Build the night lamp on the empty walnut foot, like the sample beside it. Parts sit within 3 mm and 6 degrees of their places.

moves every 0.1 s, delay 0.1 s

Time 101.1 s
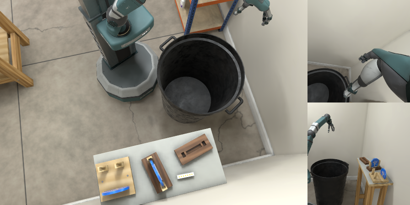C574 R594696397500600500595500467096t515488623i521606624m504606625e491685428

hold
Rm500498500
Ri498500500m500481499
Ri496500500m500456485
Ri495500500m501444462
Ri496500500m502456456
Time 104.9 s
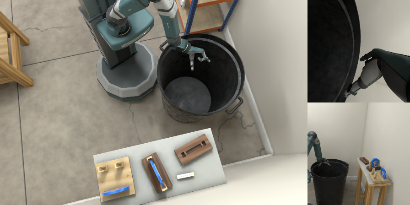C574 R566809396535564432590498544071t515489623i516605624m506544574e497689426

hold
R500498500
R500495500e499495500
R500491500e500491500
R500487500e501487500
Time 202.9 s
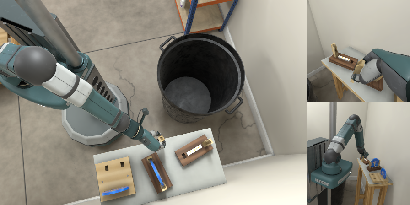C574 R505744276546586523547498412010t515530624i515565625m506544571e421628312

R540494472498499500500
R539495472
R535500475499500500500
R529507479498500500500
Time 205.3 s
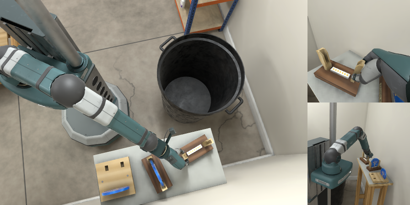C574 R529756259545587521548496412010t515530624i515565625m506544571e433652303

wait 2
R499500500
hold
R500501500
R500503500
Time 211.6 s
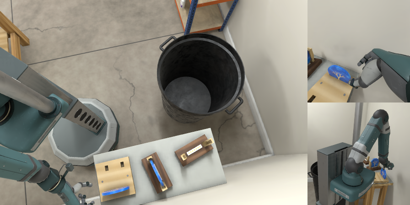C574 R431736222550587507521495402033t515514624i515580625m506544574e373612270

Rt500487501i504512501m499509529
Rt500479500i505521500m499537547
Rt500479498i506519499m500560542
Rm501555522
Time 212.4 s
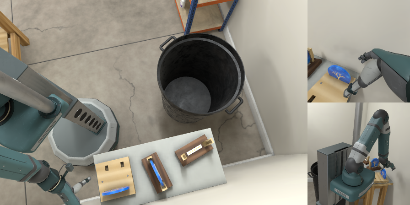C574 R431736222550587507521495402096t515488623i523606624m506604625e373612270

R508498497502502497500t500514501i500486501m500488500
R518498494504503495500t500516501i500484501m500488500
R524506494504503495500t500515501i500486501m500488500
R524516496503502495500t500512500i500488500m500488500
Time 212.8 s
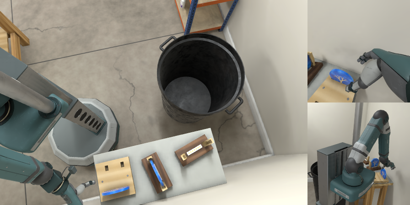C574 R436735220554584508518498402078t515501624i523592625m506596625e374613269

R519519499502500497500t500513500i500488500m500488500
R511516501t500513500i500489500m500488500
R504510501t500511500i500488500m500488500
Rt500510500i500490500m500488500
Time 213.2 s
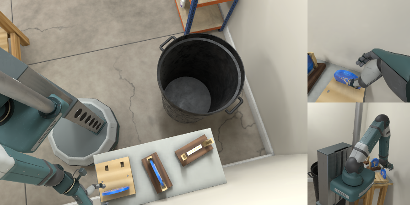C574 R443743220556582510517500402051t515515624i523579625m506582625e381619265

Ri500495500m500490500
Rt500502500i500497500m500495500
Rt500498500m500499500
Rt500503499i500496499m500498499
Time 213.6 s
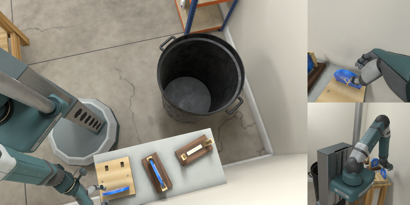C574 R443743220557582510517500402033t515522624i523569625m506571625e382620264

Rt500500499i500499500m500499500
Rt500506499i500498499m500497499
R500501501t501509498i500496499m500496499
R504506501500499500500t500508499i500496499
R508512502t500497501i500502501m500501501
R510516502500498500500t499494502m500503501
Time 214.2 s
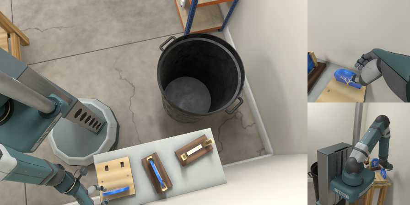C574 R444744220557582510518500402023t516529623i523566624m506567624e383621264

R511518502499498500500t499499501i500498501m500498501
R510516502499498500500t500502500i500499500m500499500
R509514502500498500500t500504500i500496500m500496500
R508511502t500503500m500499500
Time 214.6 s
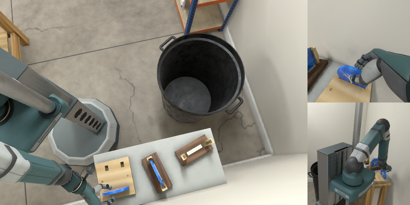C574 R448751221556582511521499402026t515526624i523567625m506567625e388627261

R506509502
R503505501t500501500
Rt500502500i500498500m500498500
Rt500499500i501500500m500499500
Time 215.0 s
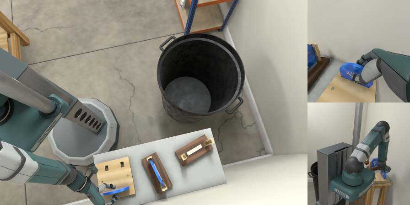C574 R451755222556582512522500402022t515529624i523565625m506566625e391630260

Rt500504500i500495500m500495500
R500500500t500504500i500495500
Ri500494500m500495500
Rt500504500i500494500m500495500
Rt500504500i500494500m500495500
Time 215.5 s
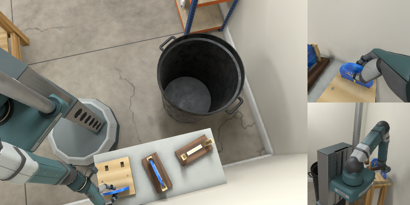C574 R451755222556582512522500402012t515533624i524559626m506561625e391630260

Rt500504500i500494500m500495500
Rt500499500i500499499m500495500
Rt500502500i500497499m500499500
R500499501t500505498i499497498m500500499
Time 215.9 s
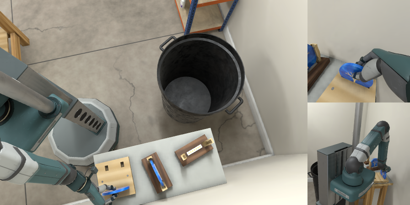C574 R451755222556582512522500402007t515534625i524556626m506556626e391630260

R500492501i499497499
R500483500t500506498m500499499
R499477501
R496475503
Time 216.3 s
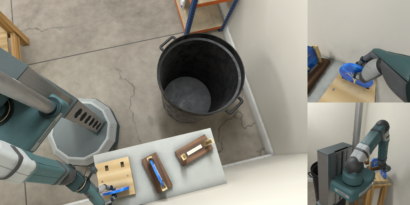C574 R451752222556582512522500402007t515534624i524556626m506557625e390628262

R489474510
R483475515500500500500
R483479515
R487485511
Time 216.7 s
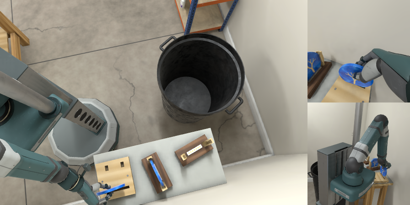C574 R447741225556582512522500402007t514534624i524555626m506557625e383618267

R494492506
hold
hold
hold
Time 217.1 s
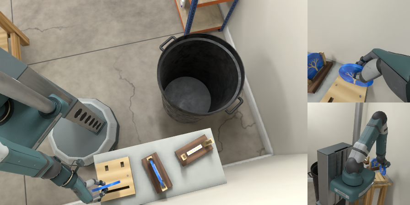C574 R443737228556582512522499402007t514534624i524555626m506557625e379615271

Rt502505499m500498499 B499500500
B493500503
B481500509
B467499517
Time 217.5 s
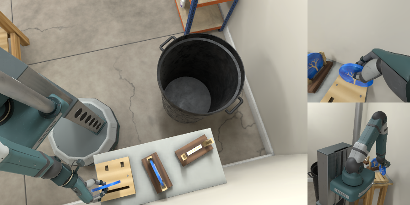C574 R444737229556582513522500402007t515534624i524555626m507557625e380615271

B455499524
B445498527
B440498528
B438498529
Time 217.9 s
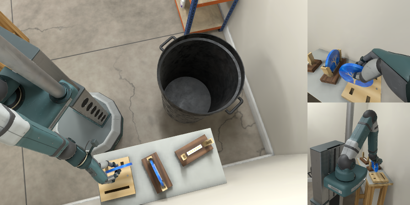C574 R458737250555582516528500404007t515534624i524555626m507557625e392615288

B439498527
B444498526
B452498521
B462499516
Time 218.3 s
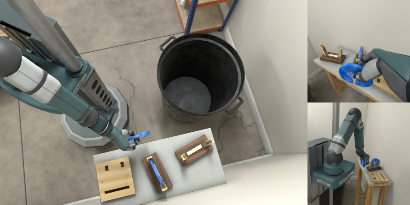C574 R477737281554582520535500407007t515534624i524555626m507557625e407615314

B475499509
B489499504
hold
hold
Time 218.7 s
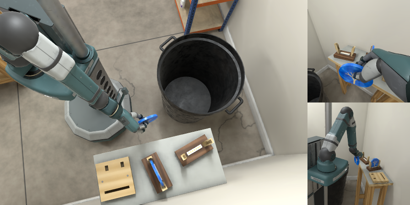C574 R484737296553582522539499408007t515534624i524555626m507557625e413615326

hold
hold
hold
hold
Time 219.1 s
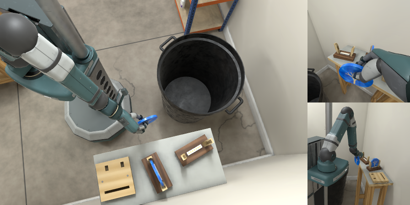C574 R484737296553582522539500408007t515534624i524555626m507557625e413615326

R508495496 B500500500
R517491492
R526486486500499501500
R533482482
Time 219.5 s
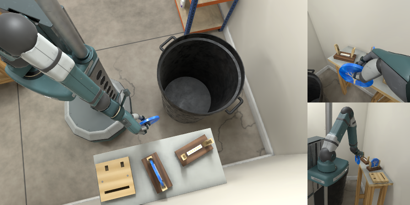C574 R487735294553582522539500408007t515534624i524555626m507557625e413615326

R539479480
R541480479499499500500
R543482478
R543485478500499501500
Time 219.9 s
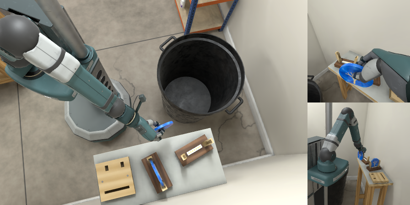C574 R503727286552582523540500408007t515534624i524555626m507557625e415616325

R544488477500499501500
R545491477499499500500
R546495477499499500500
R545499478
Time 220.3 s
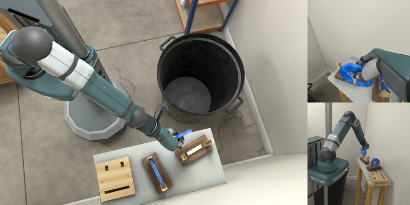C574 R522723276550583523542500409007t515534624i524555626m507557625e422624322

R540505480499499500500
R533511483
R521517490
R510521495
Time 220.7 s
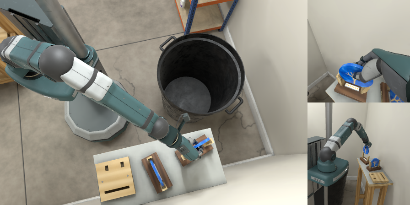C574 R540724267549584523543500410007t515534624i524555626m507557625e432638317

R502519498
R499515499
R499508500
hold
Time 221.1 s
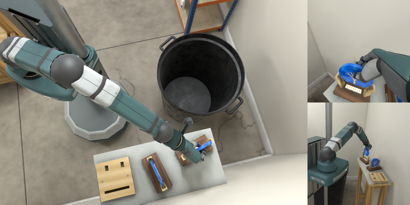C574 R543732266549584523543500410007t515534624i524555626m507557625e436644315

hold
R499500500
hold
hold
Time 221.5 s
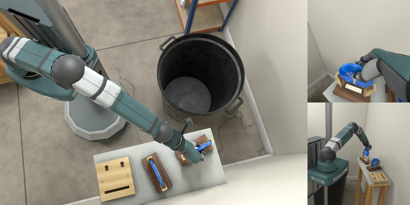C574 R542733266549584523543500410007t515534624i524555626m507557625e436645315

hold
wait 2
R500500501
R500501501
R500502501500500501500
